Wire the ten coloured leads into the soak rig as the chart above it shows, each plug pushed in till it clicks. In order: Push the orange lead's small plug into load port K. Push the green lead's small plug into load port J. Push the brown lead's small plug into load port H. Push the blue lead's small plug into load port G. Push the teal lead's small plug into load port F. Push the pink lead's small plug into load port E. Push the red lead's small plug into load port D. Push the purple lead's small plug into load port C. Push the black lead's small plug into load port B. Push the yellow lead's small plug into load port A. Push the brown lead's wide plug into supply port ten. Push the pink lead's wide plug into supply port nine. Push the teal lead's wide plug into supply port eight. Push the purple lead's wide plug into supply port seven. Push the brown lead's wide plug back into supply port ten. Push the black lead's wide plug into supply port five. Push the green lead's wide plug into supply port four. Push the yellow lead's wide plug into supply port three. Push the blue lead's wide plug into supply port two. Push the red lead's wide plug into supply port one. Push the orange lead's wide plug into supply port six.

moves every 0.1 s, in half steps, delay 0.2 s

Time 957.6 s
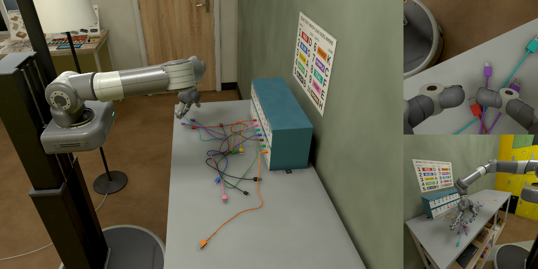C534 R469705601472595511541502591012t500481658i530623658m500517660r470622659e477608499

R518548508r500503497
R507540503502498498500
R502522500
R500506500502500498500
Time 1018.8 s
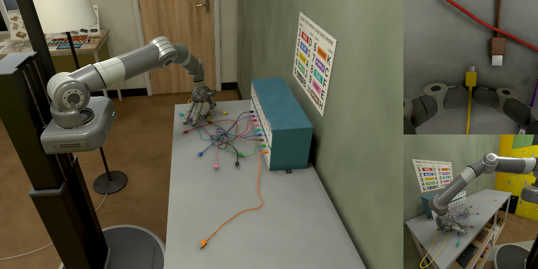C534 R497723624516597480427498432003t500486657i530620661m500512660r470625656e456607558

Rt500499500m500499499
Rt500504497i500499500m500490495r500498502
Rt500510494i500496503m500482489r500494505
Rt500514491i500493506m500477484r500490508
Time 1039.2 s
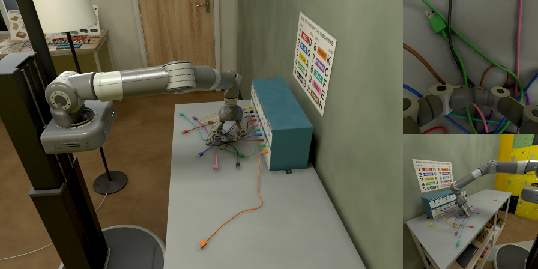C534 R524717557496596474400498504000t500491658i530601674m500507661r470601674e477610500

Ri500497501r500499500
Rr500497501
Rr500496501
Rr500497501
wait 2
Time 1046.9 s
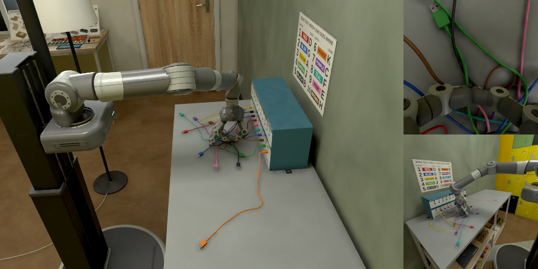C534 R526718557496596474400496500000t500490658i530596676m500506661r470596676e477612501

R500518498t500489501i500516489r500516489
R500518500t500490501i500513490r500511491
R500514500t500493501r500508494
R500510500t500495501
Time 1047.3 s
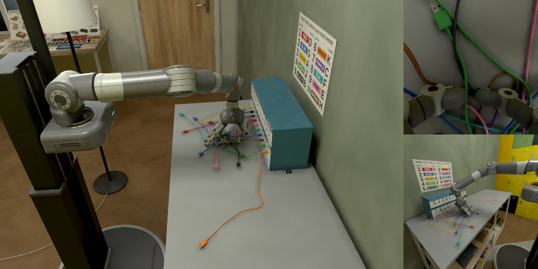C534 R526721556497596474400496497012t500481657i530620662m500517660r470619661e477613500

hold
R500502500t500499501
hold
Rt500501501
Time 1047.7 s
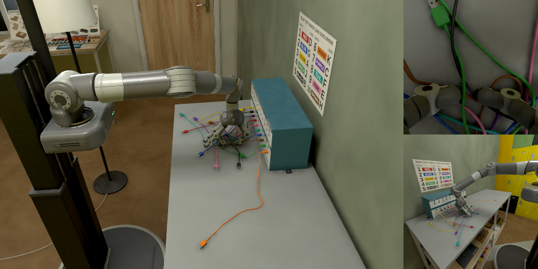C534 R526722556497596474400496497019t500476658i530623658m500518660r470625657e477614500

Rm500501501
Rt500502500m500499501
R502500500t500502499m500499500
R504500499t500506497i500499501m500492496r500497503
Rt500505500i500501498m500495500r500499500
Rm500496501r500500499
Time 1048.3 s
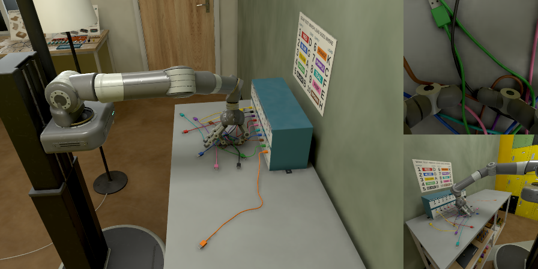C534 R526722556497596474400496497016t500478658i530623658m500518660r470625657e477614500

R500500500t500503501m500497502r500502498
Rt500504500m500496500
Rt500504500m500495500
Rt500505500m500495500
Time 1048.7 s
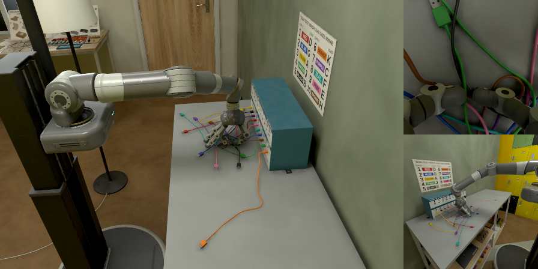C534 R527722556497596474400496497006t500482658i530620662m500512660r470625656e477614500

R500500500t500505500m500495500
Rt500505500m500495500
R500496500t500505500m500495500
R500490500t500502499m500498499
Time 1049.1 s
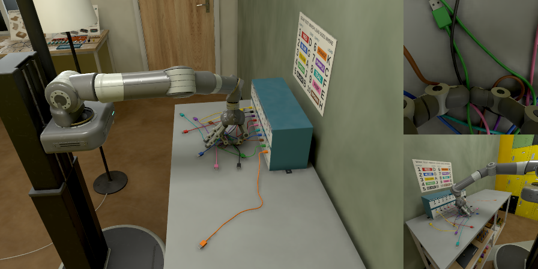C534 R527722556497596474400496497000t500487658i530619662m500507661r470625656e477614500

R500482500t500506495i500504497m500489493r500497503
R500474500t500512491i500501500m500480486r500493506
R500478500t500517489i500496503m500474481r500493506
Ri500491507r500492506
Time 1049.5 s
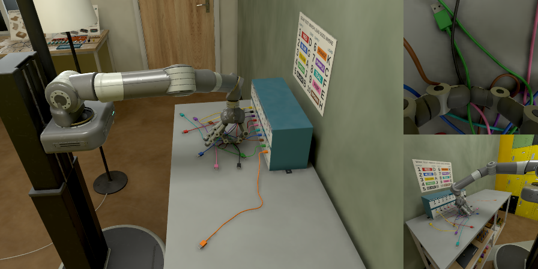C534 R527719556497596474400496497000t500488659i530621661m500507661r470624658e477613500

Ri500492506r500492506
Ri500495503r500492506
Ri500498501r500492505
R500498500r500492505
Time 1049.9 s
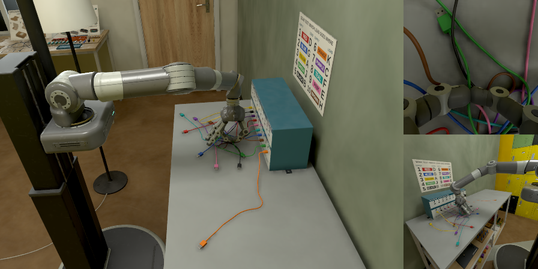C534 R527717556497596474400496497000t500488659i530609669m500507661r470614666e477611500

R497484503i500503498r500492505
R491468508r500492505e497480497
R486456513r500492504e497476497
R479454517r500495502e496470499
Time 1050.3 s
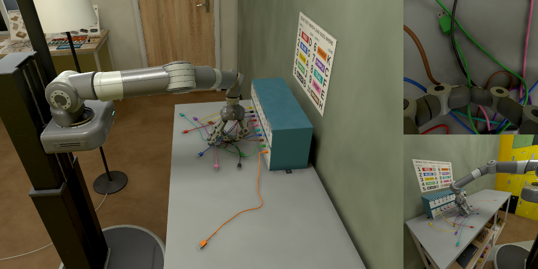C534 R526715557497596474400496497000t500488659i530604673m500507661r470604672e477610500

R478454519r500497501e495464503
R472456520500502500500r500496501e495466503
R469458519500506500500e495466503
R465462518498508502500r500498501e493468506
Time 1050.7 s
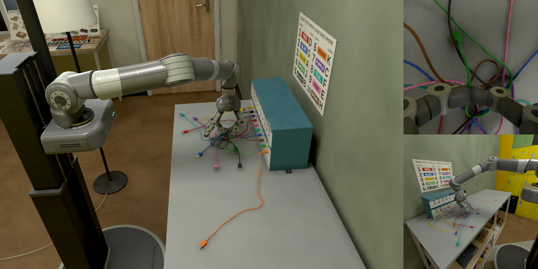C534 R522705561497597474400497498000t500488659i530605672m500507661r470597675e476603499

R461464519498512502500e491466506
R461466517500516502500e491464504
R464470512500516502500e492470502
R468474511500512500500e495478503
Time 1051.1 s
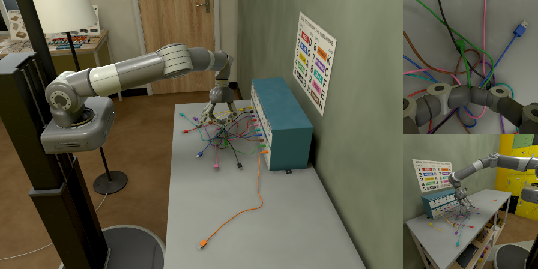C534 R513696565495597474400497505000t500488659i530605672m500507661r470595676e475595500

R481484506500508500500e497486503
hold
R500500500
hold
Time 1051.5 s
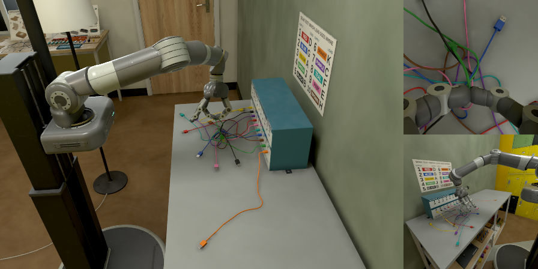C534 R508692567494597475401497513000t500488659i530605672m500507661r470595676e473590500

hold
hold
hold
hold
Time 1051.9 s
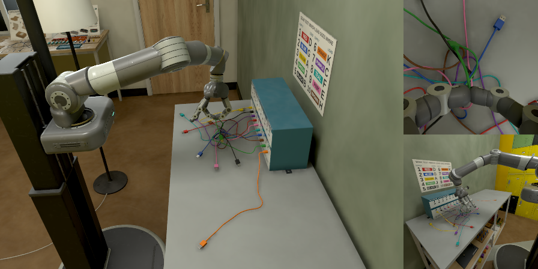C534 R508692567493597475401496513000t500488659i530605672m500507661r470595676e473590500

R487496499500516500500
R477494497500532500500
R475494497500538500500
R474498495500538502500
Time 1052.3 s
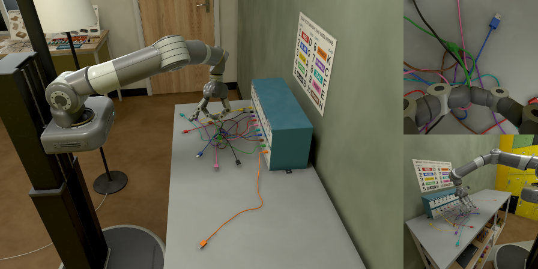C534 R506691567491597476402497522000t500488659i530605672m500507661r470595676e473589500

R474500495500536502500e496488491
R474502495500536500500e497492488
R476504493500538500500
R476504493500538502500
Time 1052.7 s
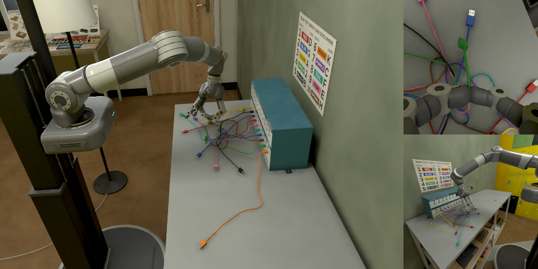C534 R500691566485597479413496549000t500488659i530605672m500507661r470595676e472585499

R476506493500536502500
R476508493500536502500
R476510491500538500500e496490482
R478510492500534500500
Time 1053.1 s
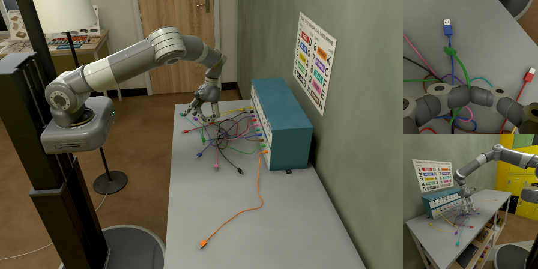C534 R495693564479597485430496572000t500488659i530605672m500507661r470595676e470581496

R487506495500520502500
hold
hold
R500498500
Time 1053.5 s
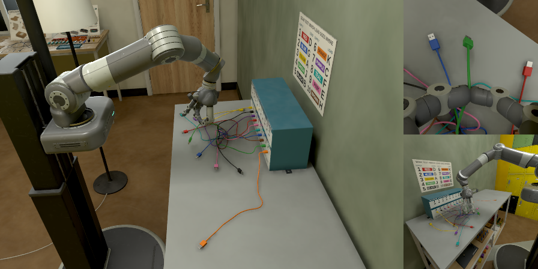C534 R491694563476596489447496584000t500488659i530605672m500507661r470595676e469579493

hold
hold
hold
R500516500500504500500
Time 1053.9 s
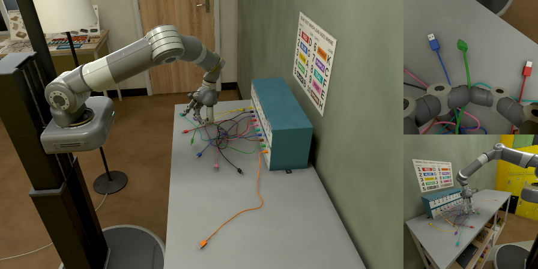C534 R491694563476596489446496584000t500488659i530605672m500507661r470595676e469579493

R500534500500508500500
R502546502500508500500
R504552501500508500500
R506554501500510498500e513538503
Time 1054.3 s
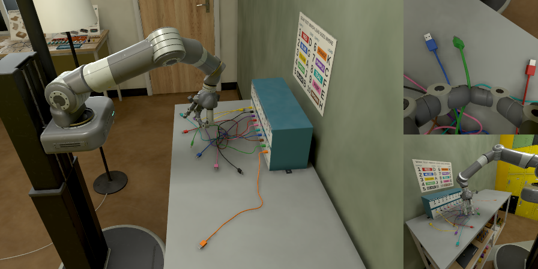C534 R491699563475596490450496586000t500488659i530605672m500507661r470595676e470581494

R508554500500510498500
R509552502502508500500
R509548502502506500500
R506540501
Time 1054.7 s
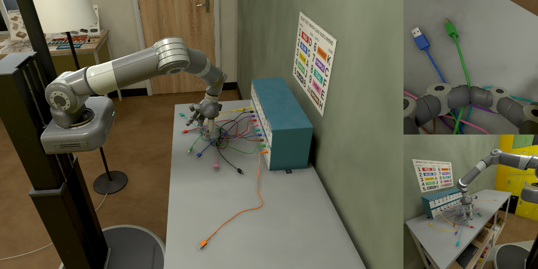C534 R493711564475596491456496590000t500489659i530605672m500507661r470595676e473589496

R504530501500502498500t500516489i500504497
R504516501t500510492i500505496m500483487r500508496
Rt500497498i500514490m500500495r500519489
Rt500489499i500514490m500513498r500519489
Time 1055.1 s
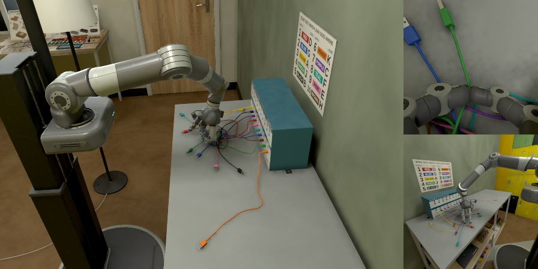C534 R494719564475596492458496591000t500488659i530605672m500507661r470596676e475595498

Rt500488500i500519485m500515499r500516489
R498498500i500511491r500513490
Rt500496500i500506495m500506501r500510492
Ri500502498
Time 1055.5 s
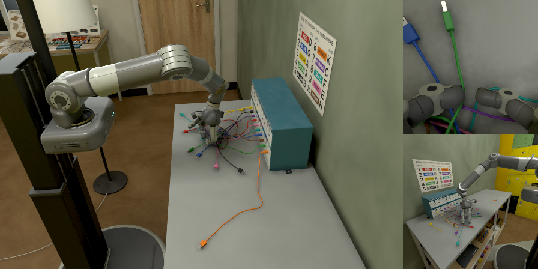C534 R494720564475597492458496591015t500479658i530621660m500518659r470616663e475596498

R500498500
R500492500
R500482500i500503497
R500464500i500503497
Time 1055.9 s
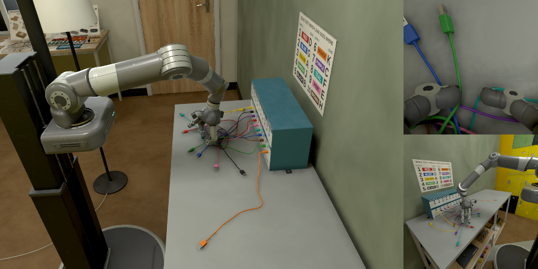C534 R494719564475597492458497591021t500477658i530623659m500521660r470624657e475595498

R500446500t500504500i500502498m500496500e491468486
R500440500t500502499m500497499r500500501
R500446498t500507497i500499500m500490495r500495504
R500470500t500501499i500503497m500498499r500499500
